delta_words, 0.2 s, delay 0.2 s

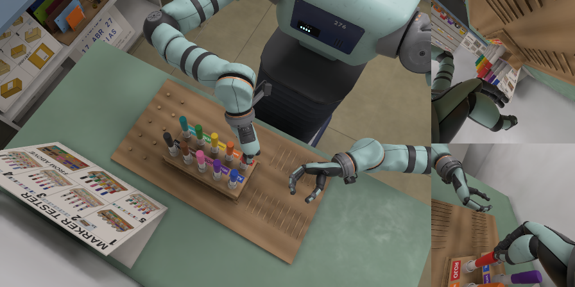R 69 734 240, 0 100 1, 27 1 -96, 0, tips 12 36 104, 18 43 106, 3 43 105. L 202 775 142, -54 -1 -84, 84 -7 -54, 26, tips 13 -20 105, 18 -59 105, 4 -59 106. Base. Camera 922, -2 94 34, 100 2 0

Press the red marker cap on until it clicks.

R down 12 away 1 tipaway 0t501507498i499494498m500500500 L up 1 away 1 tipaway 0 open 1t500500500i500500500 B500500500
